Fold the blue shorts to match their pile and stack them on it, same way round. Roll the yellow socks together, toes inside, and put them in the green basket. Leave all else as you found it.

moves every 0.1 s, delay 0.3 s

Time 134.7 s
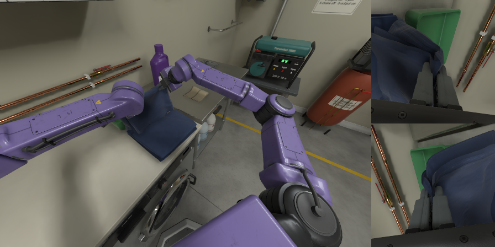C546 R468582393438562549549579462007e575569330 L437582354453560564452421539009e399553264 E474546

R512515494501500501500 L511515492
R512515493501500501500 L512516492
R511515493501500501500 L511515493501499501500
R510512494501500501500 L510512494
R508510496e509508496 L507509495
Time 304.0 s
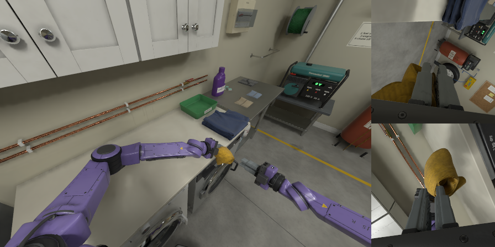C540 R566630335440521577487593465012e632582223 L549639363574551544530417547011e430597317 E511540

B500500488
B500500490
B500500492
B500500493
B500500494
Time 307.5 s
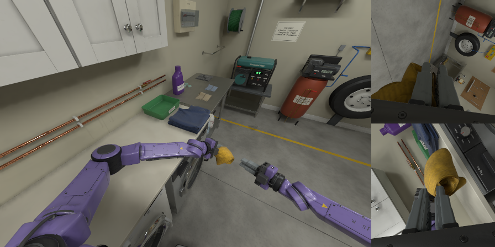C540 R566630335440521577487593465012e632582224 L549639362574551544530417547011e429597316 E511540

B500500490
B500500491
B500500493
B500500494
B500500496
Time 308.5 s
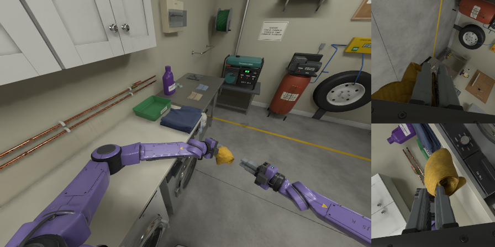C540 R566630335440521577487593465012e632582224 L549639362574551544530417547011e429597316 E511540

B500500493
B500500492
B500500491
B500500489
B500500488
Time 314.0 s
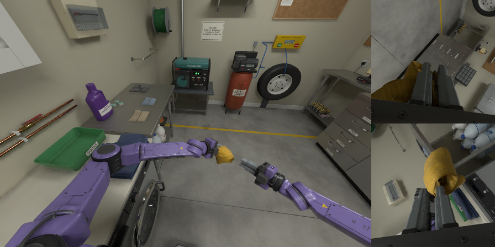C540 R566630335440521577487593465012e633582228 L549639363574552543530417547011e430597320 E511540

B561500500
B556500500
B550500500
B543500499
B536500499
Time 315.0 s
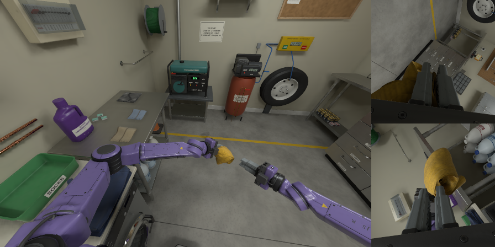C540 R566631334440521577487593464012e632582224 L549640362574552543530417547011e429597316 E511540

hold
hold
hold
hold
E508501
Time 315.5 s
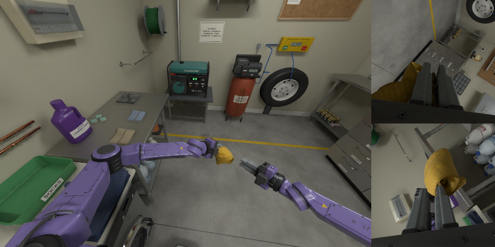C540 R566630335440521577487593465012e632582225 L549639363574551544530417547011e429597317 E511540

E531502
E565504
E600506
E624508
E631508
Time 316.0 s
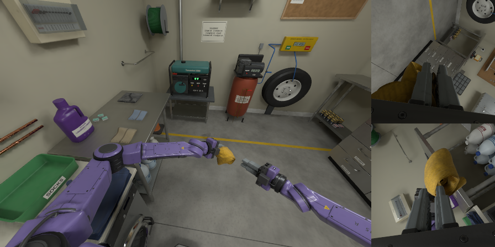C540 R572630331444521580485593465012e632582217 L557639360576551539533417545011e434597320 E515540

E621508
E593506
E557504
hold
hold
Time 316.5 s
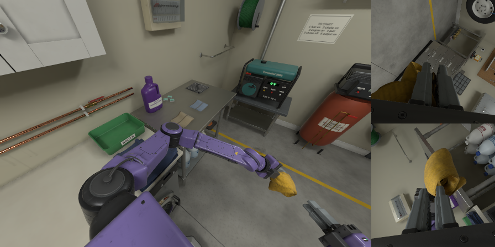C543 R617629272500521598468593480012e601581144 L620638304585551489553417518011e497596341 E549542

hold
hold
hold
hold
hold
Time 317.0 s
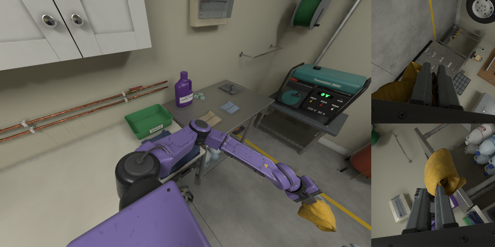C543 R621629254514521597465593485012e588581130 L630638286583551477555417511011e512596340 E557543

R500500500500500500540 L497497510500499500500
R500500500500500500540 L493494522500497500500
R500500500500500500540 L488490539501495500500
R499500501500500500540 L485488549501494501500
R499500500500500500540 L482487556501493501500e469487521
R500500500500500500540 L480487557501492501500
R500500500500500500540 L478489557501492501500
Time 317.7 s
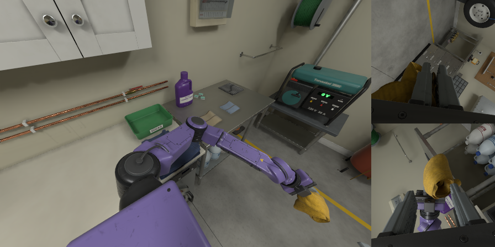C543 R621629254514521597465593485052e588581130 L627636295584551481554417513011e509595343 E557543

R500499500500500500515 L477489557501492500500
L475490556501492500500
L472492555501492501500e463491512
R500500500 L471492555501492501500
L469492554501492501500
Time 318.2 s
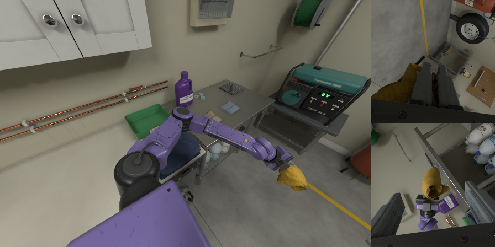C543 R621629254513521597465593485094e588581130 L617630323585552493553417519011e491587353 E557543

L468493553501491501500
L466493551501491501500
L465494551501491501500
L463495550501492501500
L462495549501491500500e461497498
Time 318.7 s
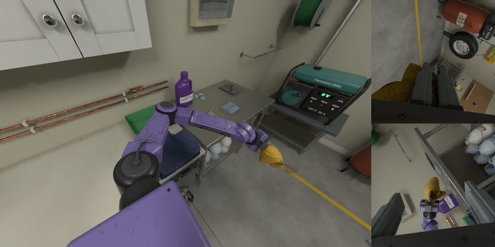C543 R621629254513521597465593485094e588581130 L603627347584553505551417525011e475583357 E557543

L460495548501491500500
L459496547501491501500
L459496547501491501500
L458497545501491501500
L456498544501491501500
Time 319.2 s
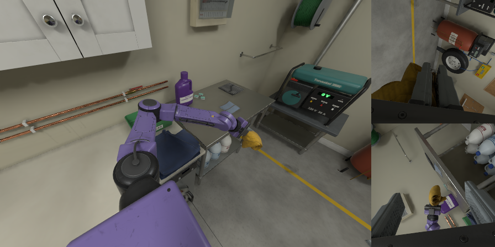C543 R621629254513521597465593485094e588581130 L586625369583554517548417530011e458580356 E557543

L455498544501491501500
L454498543501491500500
L453499542501491500500
L451499540501491501500
L451500539501491501500
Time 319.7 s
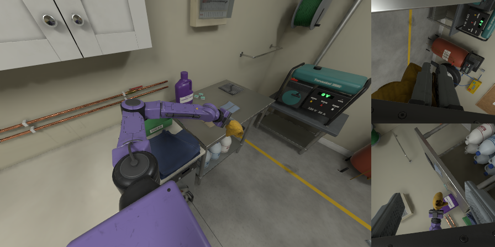C543 R621629254513521597465593485094e588581130 L566624389579554529544417535011e443578352 E557543

L450500537501491501500
L449502536501491500500
L448502535501490500500
L447503534501490501500
L447502533501491501500e481495486
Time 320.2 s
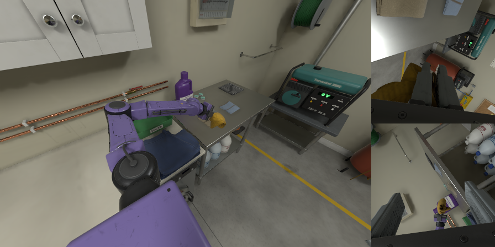C543 R621629254513521597465593485094e588581130 L547623405574554539540417539011e433577347 E557543

L446503532500491501500e482495487
L445504530500491500500e483496486
L444505528501491500500e483499486
L444505527501491501500e484500486
L443505526501491501500e485500486
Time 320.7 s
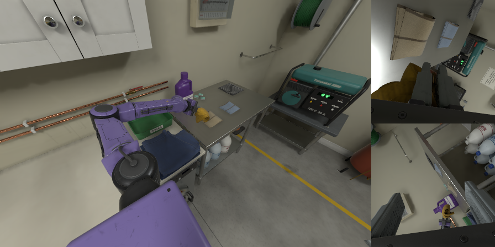C543 R621630254513521597465593485094e588581130 L523625420567554550535417543011e424577341 E557543

L442505524501491501500e486502487
L442506522501491500500e487503486
L441507520501491500500e488505486
L440507518500492500500
L439507517501492501500
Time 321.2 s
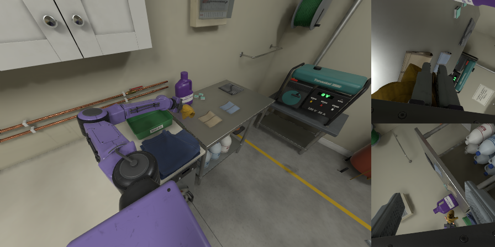C543 R621630254513521597465593485094e588581130 L498627431560554559530416546011e417576334 E557543

L440509514501492501500
L440511512501492501500
L440512510500492500500
L441512508500492500500
L450511506500493500500
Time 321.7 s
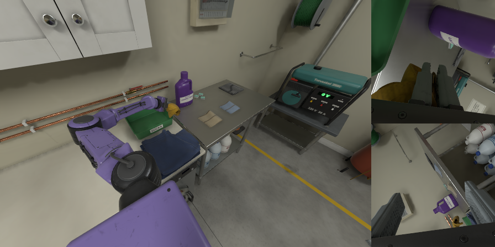C543 R621629254513521597465593485094e588581130 L469631440550553568524416548011e411581327 E557543

L461509504501494500500
L478505503
hold
hold
hold
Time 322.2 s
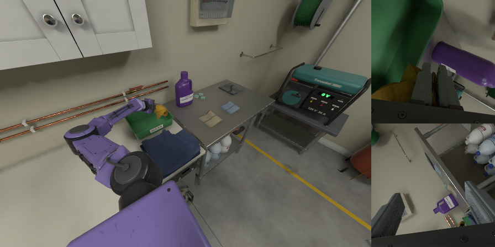C543 R621629254513521597465593485094e588581130 L449635442544553572520415550011e409586323 E557543

hold
hold
hold
hold
hold
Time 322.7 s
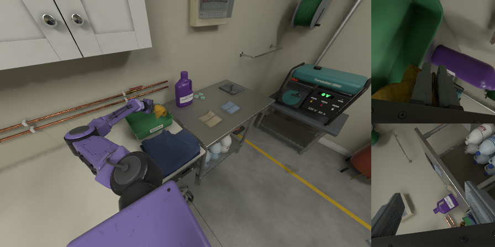C543 R621629254513521597465593485094e588581130 L448635443544553573519415550011e409587322 E557543

hold
L499503501
L497506503
L494511505501500499500
L493514507502500499500
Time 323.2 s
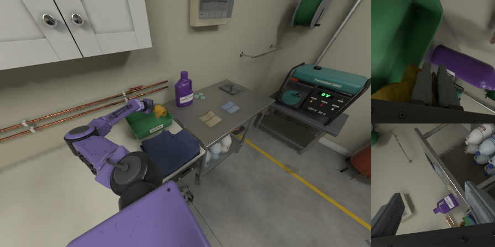C543 R621629254513521597465593485094e588581130 L448635443544553573519415550011e409587322 E557543

L491517507503500499500
L491517507503500499500
L491517507503500499500
L492517507
L492518506502500499500
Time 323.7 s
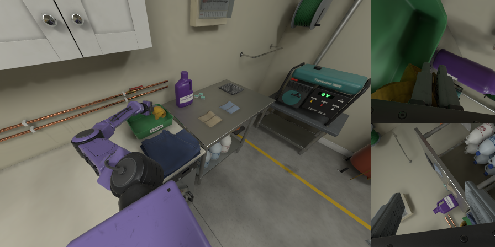C543 R621629254513521597465593485094e588581130 L445641446544550574519414547011e411594324 E557543

L493519506502500499500
L493519504502500499500
L493518502502500499500
L493516497
L493515492
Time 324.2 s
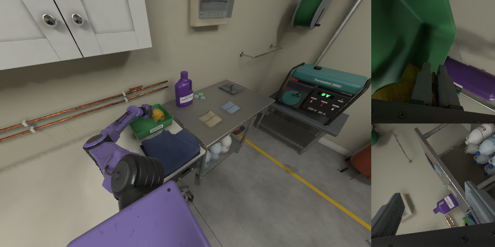C543 R621629254513521597465593485094e588581130 L441650449546547576518412544011e416603326 E557543

L492514488
L492514487
L493512489
L495509492
L498505496
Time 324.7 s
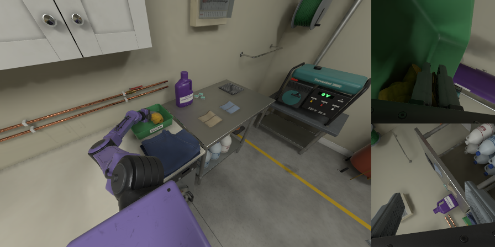C543 R621629254513521597465593485094e588581130 L438656446546546576517411543011e417608324 E557543

hold
hold
L500500500
hold
L500500500500500500522
hold
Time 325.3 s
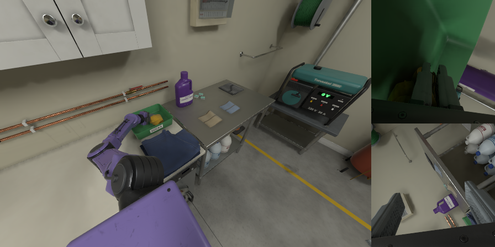C543 R621629254513521597465593485094e588581130 L437659443546546576517411543011e417610321 E557543

hold
hold
hold
hold
hold
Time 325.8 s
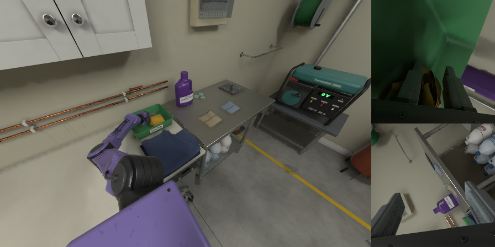C543 R621629254513521597465593485094e588581130 L437659443546546576517411543033e417610321 E557543

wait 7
L496500500
L492499501
L490499502
L489498502
L490498502
L489498502
hold
